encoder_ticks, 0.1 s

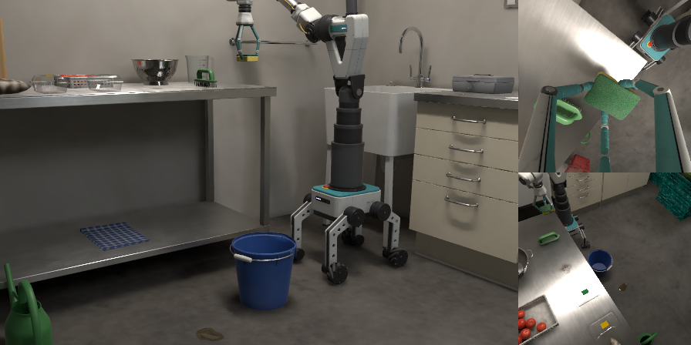R joints -16 134 22 112 -53 72 115, 442 -261 1041, 0 0 -100, -13 99 0, 56, tips 0 -29 200, 32 19 200, -32 19 200. Torso joints 289. Base. Camera 1800 2014 1050, -52 -83 -21, -85 53 1
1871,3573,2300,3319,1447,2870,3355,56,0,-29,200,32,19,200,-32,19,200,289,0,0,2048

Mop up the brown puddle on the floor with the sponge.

1871,3574,2300,3318,1447,2870,3355,41,0,-25,199,28,16,199,-28,16,199,289,11,46,2023
